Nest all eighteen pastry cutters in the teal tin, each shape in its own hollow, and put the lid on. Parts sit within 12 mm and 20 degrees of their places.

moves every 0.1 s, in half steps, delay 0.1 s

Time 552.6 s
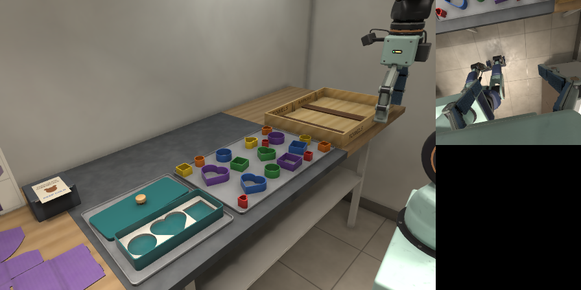C526 R600564421500600501564499576138e593460340

hold
B502498499
B506493497
B512486493
B518479490
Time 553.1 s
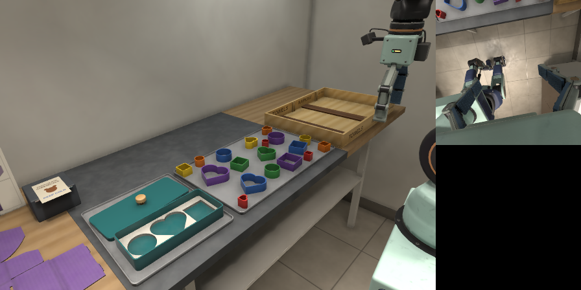C526 R600564423500600501565499576138e593460341

B522474488
B526469486
B528467484
B528466484
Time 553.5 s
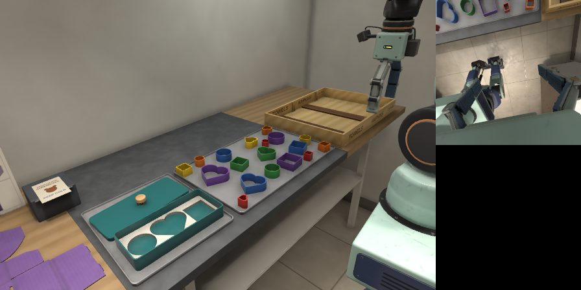C526 R604564438500600501568499573138e593460355

B527467484
B526469485
B523473487
B519478490
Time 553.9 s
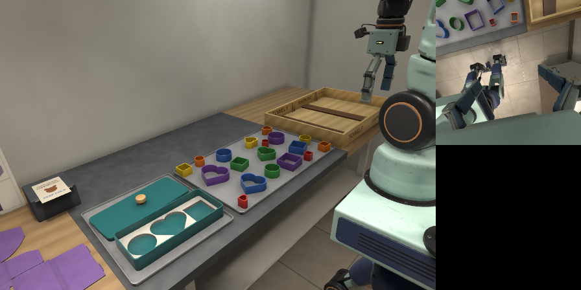C526 R609565456500600501571499570138e595460374

B514484492
B508491495
hold
hold
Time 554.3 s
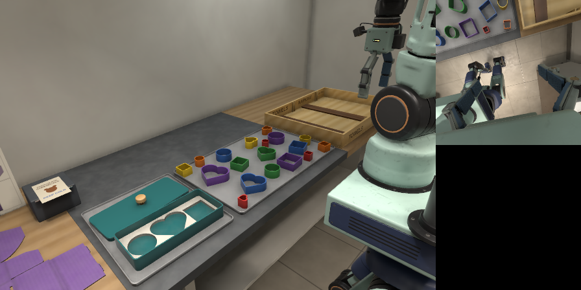C526 R612564464500600500573499569138e595460384

B500500500
E510503
E526507
E537510
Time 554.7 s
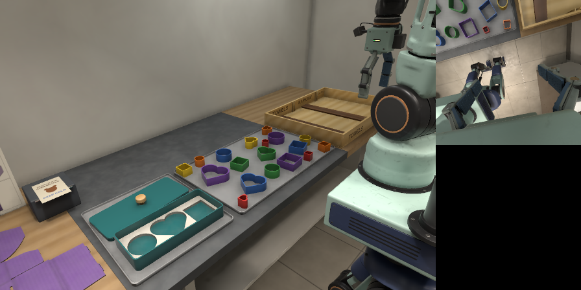C526 R612564464500600501573499569138e596460384

E532508
hold
hold
hold
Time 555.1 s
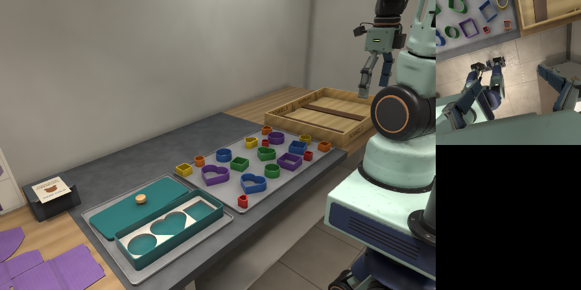C526 R612564464500600501573499569138e596460384

hold
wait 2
R493502497500500500460
R493504497500500500460
R496502498500500500460
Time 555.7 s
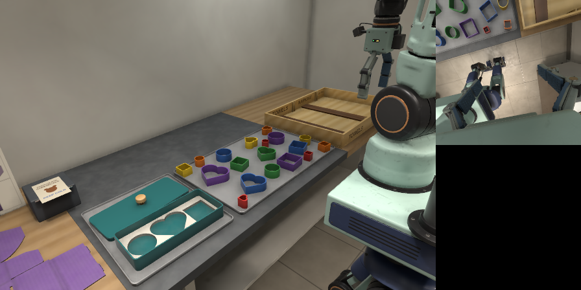C526 R611565463500600501573499569128e596460384

R500500500500500500460
R500500500500500500460
R500500500500500500460
R500500500500500500460
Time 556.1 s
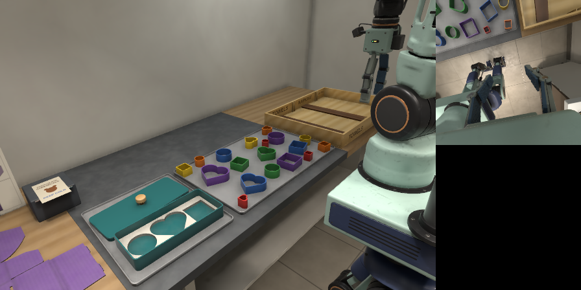C526 R611565463500600501573499569071e596460384

R500500500500500500467
hold
hold
hold
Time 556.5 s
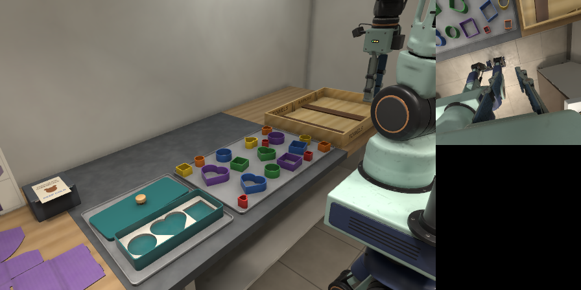C526 R611565463500600501573499569038e596460384

R487502505497502501500
R467506509
R443510513499504502500
R421514511500504500500
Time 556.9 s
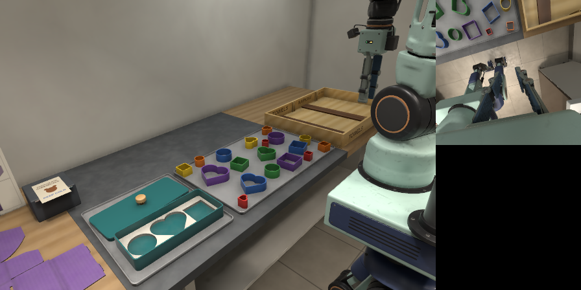C526 R604566465500600499574501567038e595460386

R402520506
R387526499500502500500
R382530488500504500500
R381534476
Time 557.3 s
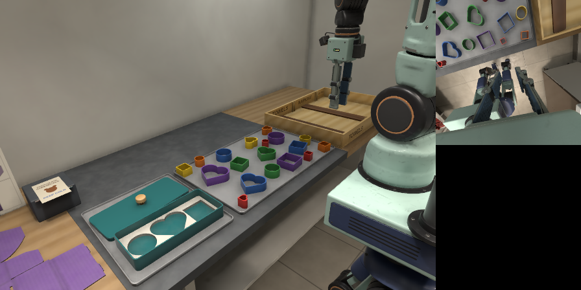C526 R584571465501600499575500566038e593460388

R387534463501504503500
R389538454
R394540447501504503500
R399540443
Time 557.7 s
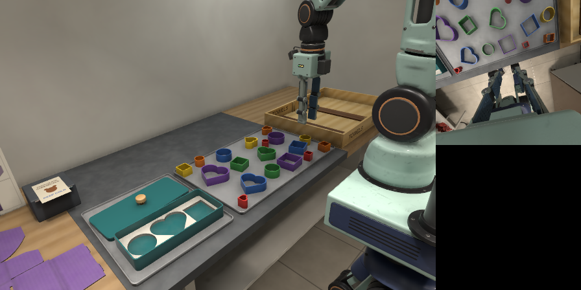C526 R559579456501600500577500564038e589460390

R403542438499502502500
R406544433499504502500
R408548429
R410550428499504502500
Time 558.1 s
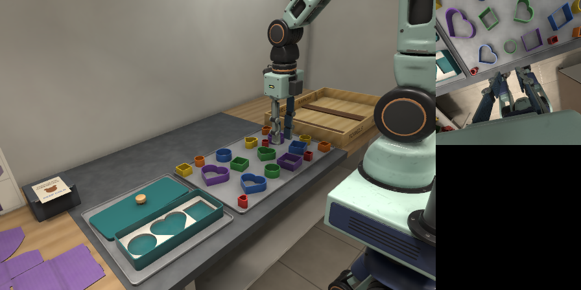C526 R538588442501600500579499562038e583460393

R417554429
R422556432501502503500
R436552445501504503500
R449546458
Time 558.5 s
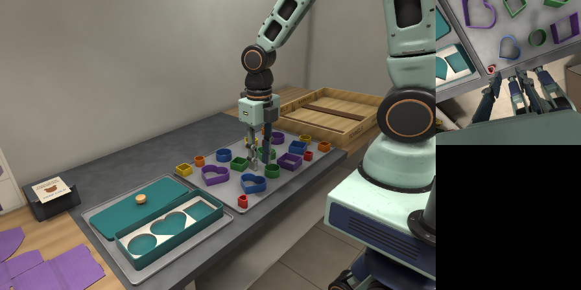C526 R520600427501600500580499560038e571463398

R466536475498504504500
R477524487
R489512495499502502500
hold
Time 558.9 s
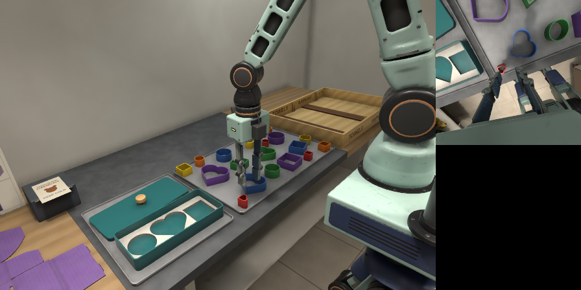C526 R513607422500600500581500558038e561466401

hold
hold
R496506498500494500500
R491514496500488500500
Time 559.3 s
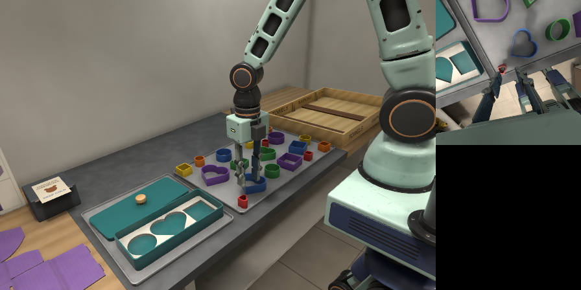C526 R513607422500600500581501558038e561466401

R486518493500486500500
R484516492500488500500
R486514493500488500500
R489516495500488500500
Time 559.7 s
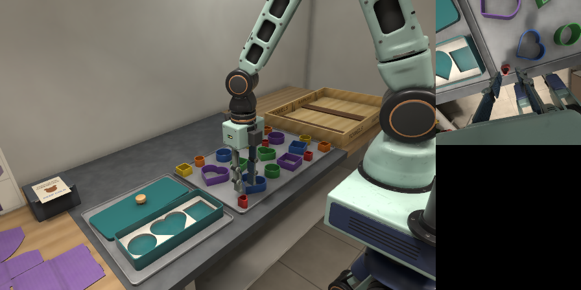C526 R510611420500600499575500566038e557468403

R495514497500492500500
R499512497
R500510500
R500512500
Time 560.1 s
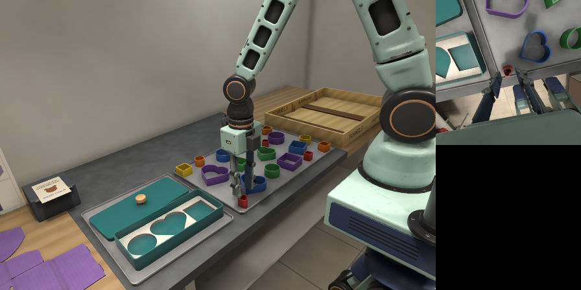C526 R509614420500600499572500569038e553470404

R500516500
R500518500
R500518500
R500514500502500501480
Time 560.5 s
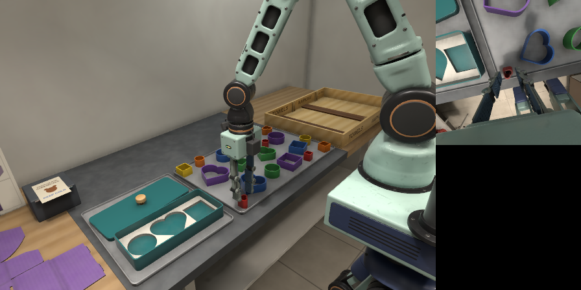C526 R509617420500600499572500569038e551471405

R502510501
hold
R500502500
hold
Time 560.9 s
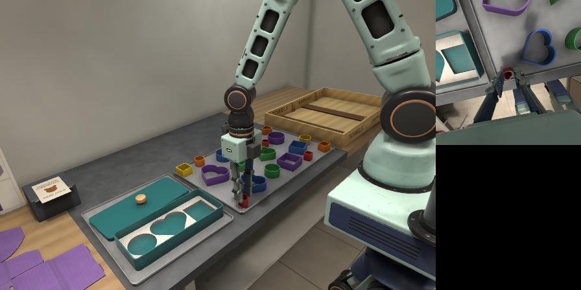C526 R509619420500600500572500569026e549472406

hold
hold
R500500500500500500490
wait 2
R500494500
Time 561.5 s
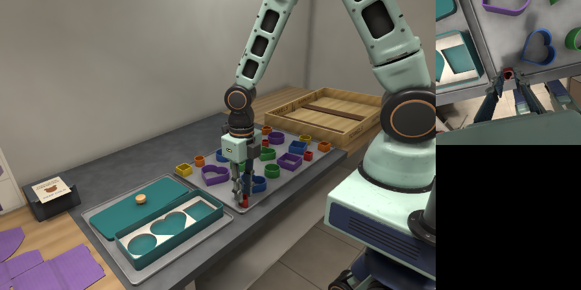C526 R509619420500600500572500569026e549472406

R500486500
R500476500
R500470500
R498462499498494499500
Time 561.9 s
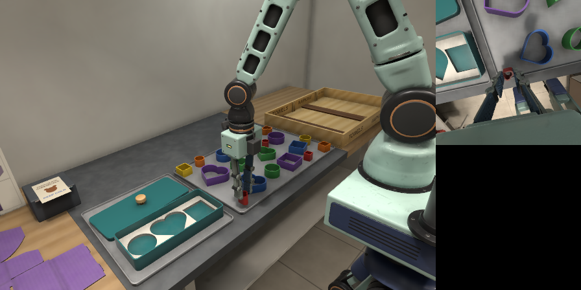C526 R509615420500600500572500569026e552470404

R493456497498484499500
R477456489500466500500
R460462481500448500500
R445472476500434500500
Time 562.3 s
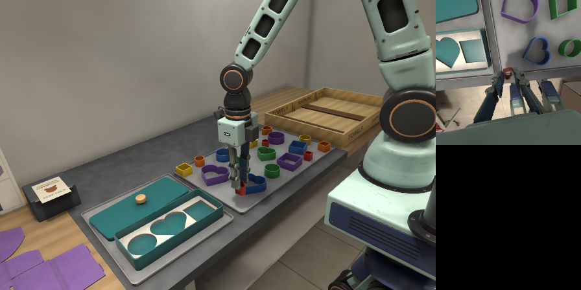C526 R505605417500600500553500585026e558467402

R436482472498426499500
R435490469498426499500
R432494470499424502500
R433498468499424502500
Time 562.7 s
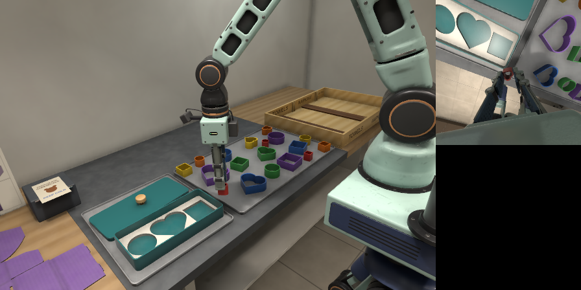C526 R492602411501600500507500600026e554469403

R433500468499424502500
R433502468499424502500
R434502471499424502500
R440504473499424502500
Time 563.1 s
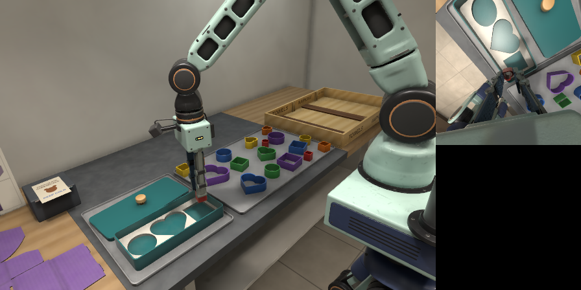C526 R476602404500600500445500584026e544476407

R444506473499424502500
R451508477499424502500
R459508480499424502500
R469510485500430500500
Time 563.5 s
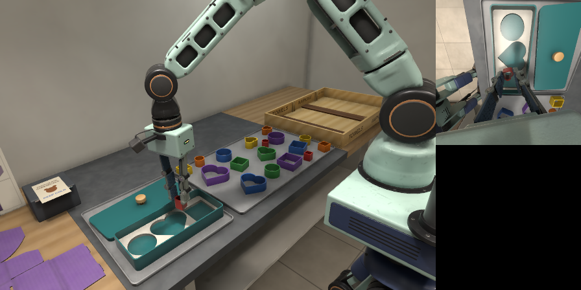C526 R466603399500600500411500546026e537481410

R477512489500440500500
R486512493499456502500
R493510497499472502500
R499504497499486502500
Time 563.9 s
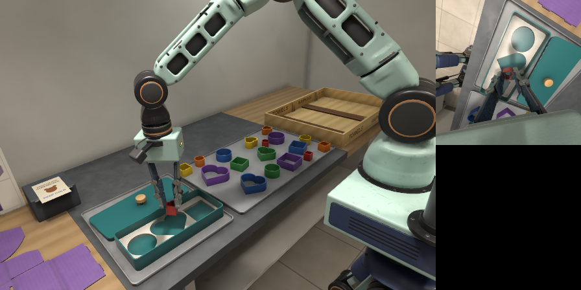C526 R462606397500600500400500508026e533486414

hold
hold
hold
R494510495501504498500
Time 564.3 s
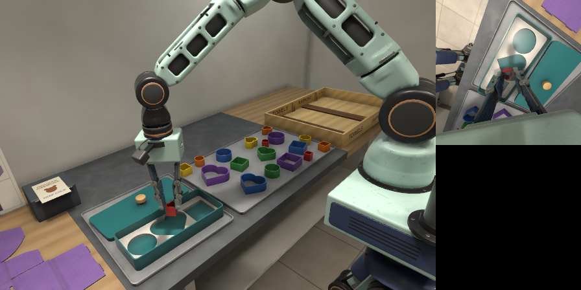C526 R462606397499600500400499504026e533486414

R489518490501508498500
R490526493
R496526498
R500528500499502502500
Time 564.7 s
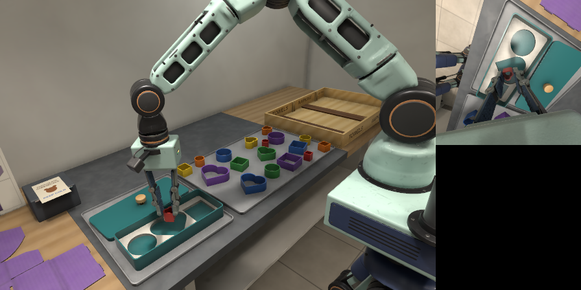C526 R460610395501600500400501508026e530489413

R500528500
R500530500
R501528498
R501524498
